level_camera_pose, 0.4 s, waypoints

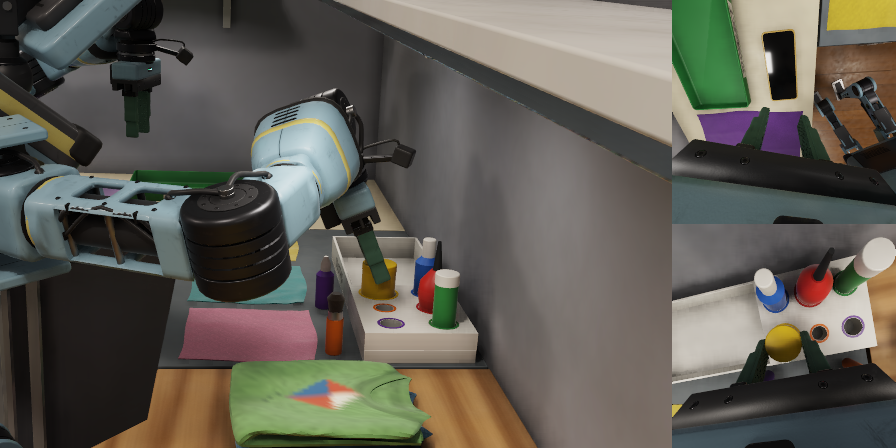R 73 383 1133, 39 92 2, 11 -3 -99, 45. L -342 300 1603, 0 100 0, -19 0 -98, 40. Base. Camera 1239, 1 28 96, 100 -5 0
R518596533539592502511497401045 L415575651500600500481500402040 B500500500

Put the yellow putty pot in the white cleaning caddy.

R518598533539592502511497401034 L415575651500600501482501402040
